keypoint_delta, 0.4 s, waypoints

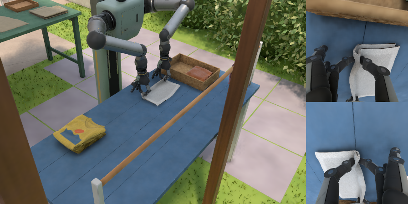R -23 1095 1512, 9 100 0, -79 8 60, 3, tips 0 -12 144, 23 87 142, 0 9 145, -23 77 145. L 109 1097 1693, 2 100 -8, 80 -7 -59, 4, tips 0 12 144, 23 -78 145, 0 -9 145, -23 -79 145. Base. Camera 1908, 2 61 79, 100 -3 0

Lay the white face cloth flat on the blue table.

R496504502500500501507499495t500506498i500502498m500492496r500500500 L498503501497501503504500497t500494498i500499500m500511496r500499500 B501500500
